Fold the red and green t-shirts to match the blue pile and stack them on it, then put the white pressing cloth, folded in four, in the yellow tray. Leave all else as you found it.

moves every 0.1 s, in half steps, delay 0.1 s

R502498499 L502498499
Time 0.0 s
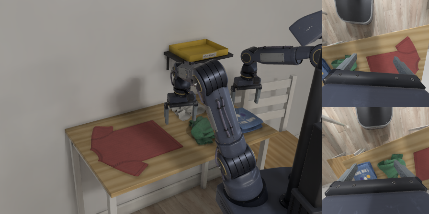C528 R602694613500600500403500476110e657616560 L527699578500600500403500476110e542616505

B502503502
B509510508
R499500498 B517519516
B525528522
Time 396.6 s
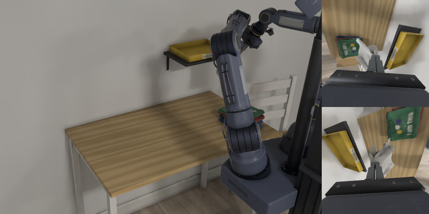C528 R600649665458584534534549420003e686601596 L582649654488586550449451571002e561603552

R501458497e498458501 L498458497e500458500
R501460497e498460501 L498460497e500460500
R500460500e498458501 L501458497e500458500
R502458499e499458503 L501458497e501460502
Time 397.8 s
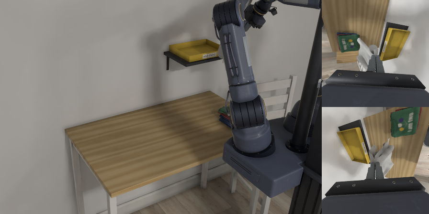C528 R600627665458584534534549420003e686576596 L582626654488585550449451570002e561578551

hold
hold
L499498496
B504500500
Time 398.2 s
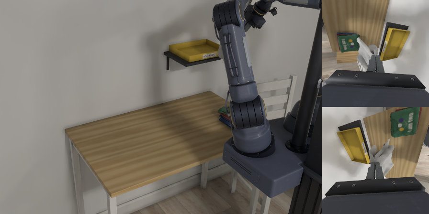C528 R600627665458584534534549420003e686576596 L582626654488586550449451571002e561579552

B515499500
B531498500
B543497499
B545498499
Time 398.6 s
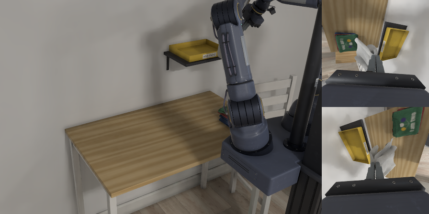C528 R598626670458584534534550420003e683576602 L579626659488585551449451570002e558579557

B538498500
B524499500
hold
hold
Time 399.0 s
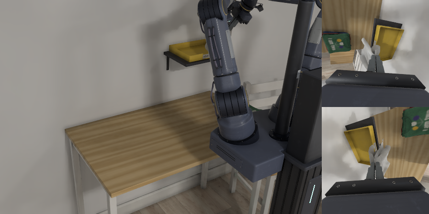C528 R590627686459585533534548419003e676576616 L571627676488586550449452571002e551579571

hold
hold
hold
hold
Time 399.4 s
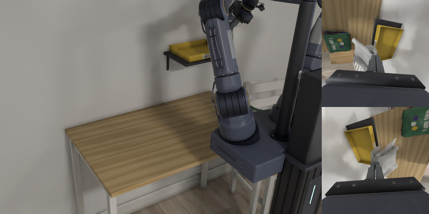C528 R591626685458584534534549420003e676576616 L572626674488585550449451571002e551579571

hold
hold
hold
hold
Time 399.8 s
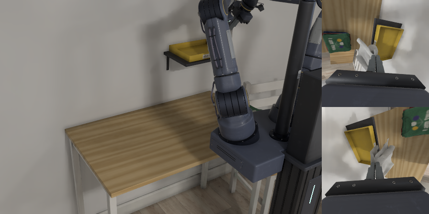C528 R590627685458584534534549420003e676576616 L572626674488586550449451571002e551579571

hold
hold
hold
hold
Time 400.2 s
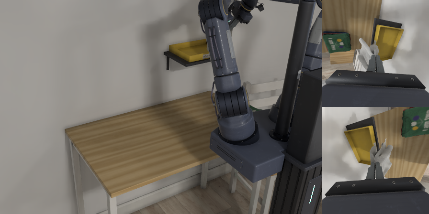C528 R590627685458584534534549420003e676576616 L572626674488586550449451571002e551579571

hold
hold
hold
hold
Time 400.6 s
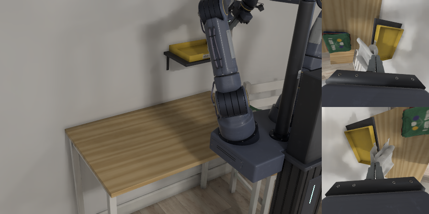C528 R590627685458584534534549420003e676576616 L572626674488586550449451571002e551579571

hold
hold
hold
hold
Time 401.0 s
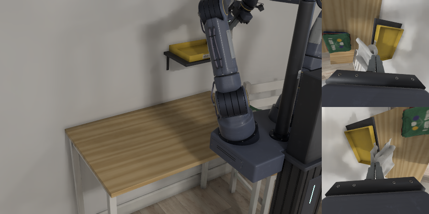C528 R590627685458584534534549420003e676576616 L572626674488586550449451571002e551579571

hold
hold
hold
hold
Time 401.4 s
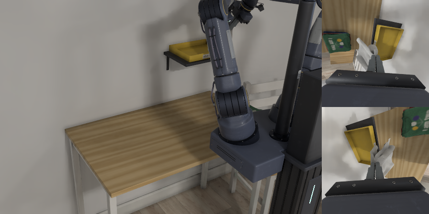C528 R590627685458584534534549420003e676576616 L572626674488586550449451571002e551579571

hold
hold
hold
hold
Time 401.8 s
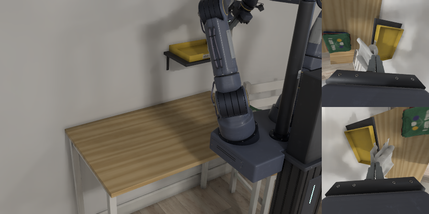C528 R590627685458584534534549420003e676576616 L572626674488586550449451571002e551579571

hold
hold
hold
R481492525507502503500 L483492524507498503500
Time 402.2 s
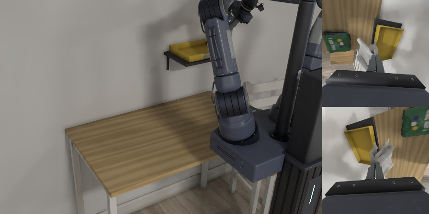C528 R590627685458584534534549420003e676576616 L572626674488586550449451571002e551579571

R463486552512502506500 L464488554512498506500
R453488566513502508500 L455488568513498508500
R456490567513504508500 L456490567513496508500
R460490565516504509500 L461490563516496509500
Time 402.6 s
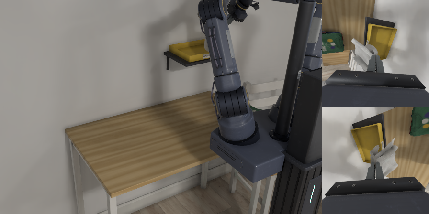C528 R584625694456581539531555422003e670577621 L566625684484582555450445567002e551580577

R461492563516504509500 L463492562516498509500
R460496565513504508500 L460496565516498509500
R457502568513502508500 L457502568515498507500
R457506568513502508500 L459506567512498506500
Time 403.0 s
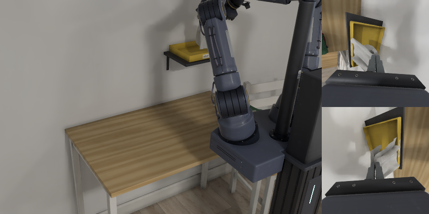C528 R575624709453574548526563427003e661579629 L557624698478575563452436560002e552584585

R459510567515504507500 L459510567513496508500
R465512558515504507500 L465512558515496507500
R473512548513502508500 L473512548513498505500
R481512535509502506500 L478512535509500506500
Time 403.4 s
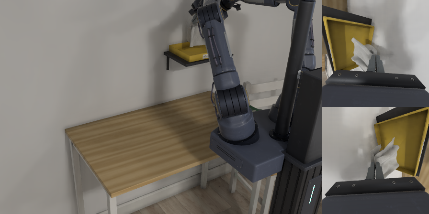C528 R567626722451568554521570432003e652583637 L549626711474569568454429554002e553591595

R484514526 L484514526
R486516519 L486516519
R488518518503500501500 L490518517503498501500
R492518513 L494518512
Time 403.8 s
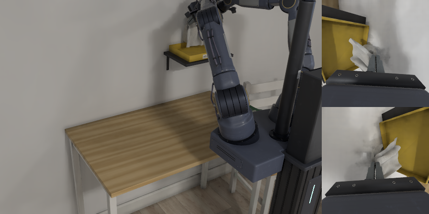C528 R562630730449564558518574435003e648586641 L544630720472564571456425550002e553595600

R496518508 L495518506
R498510501501500502500 L496512501
hold
hold
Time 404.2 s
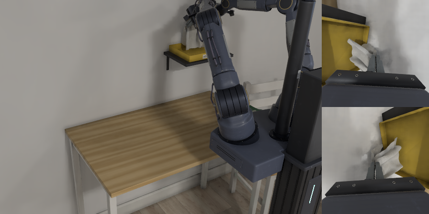C528 R561633733449563559518574436003e646588643 L543633722471564571456425549002e553597602

hold
hold
hold
hold
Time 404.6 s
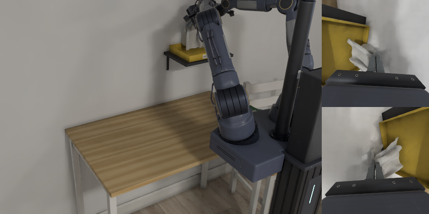C528 R561634733448563559518575436003e647588643 L543634722471564571456425549002e553597602

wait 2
R499500498 L499498498
R496502505503502501500 L495500506503500501500
R492504513504502502500 L491502511504500502500
R491504511504502502500 L491504511505500504500
R495504506504502502500 L493506507504500502500
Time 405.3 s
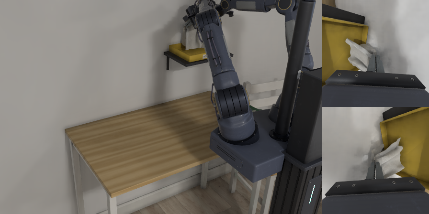C528 R560634734449562560517575437003e645588644 L542634724470562572456424548002e553598603

R498508501 L498510501503500501500
R502514496 L501512494
R504516495 L504514492
R505514489 L505512489
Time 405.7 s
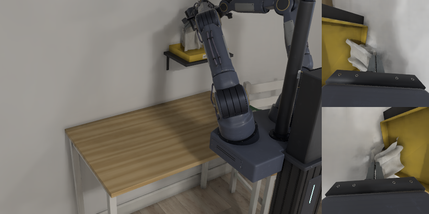C528 R559637735449560561516576438003e644589644 L541637725470561573457423546002e553598603

R509510484 L507510483
R513506476 L513508476
R516506470499500498500 L516506470499500498500
R517506469498500497500 L516506467497500499500
